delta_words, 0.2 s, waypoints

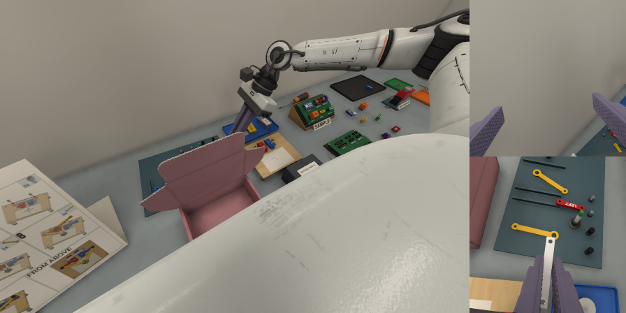R 1 399 382, -44 87 -21, -44 -1 90, 13. L -425 -4 68, 11 28 95, 98 13 -15, 128. Base. Head -30 54. Camera 509, 0 81 58, 100 0 0

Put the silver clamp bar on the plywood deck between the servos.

R right 51 down 10 away 8 tipnear 1 ccw 2 close 13 L right 0 tipaway 0 B500500500
